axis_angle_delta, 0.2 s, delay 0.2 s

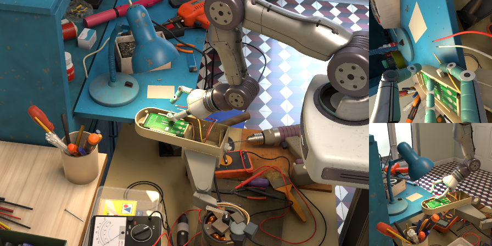R 447 -157 32, 72 -29 -63, -28 71 -65, 34, tips 0 -25 121, 22 13 121, -18 11 120. Camera 310 1024 1103, 7 -73 -68, -99 -13 4

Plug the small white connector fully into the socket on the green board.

position: -0.5 0.1 -0.1; rotation: -0.57 -0.82 0.05 3.9; gripper: 1.0; thumb: 0.0 1.5 -0.4; index: -1.9 -1.1 -0.8; middle: 1.6 -0.9 -0.7
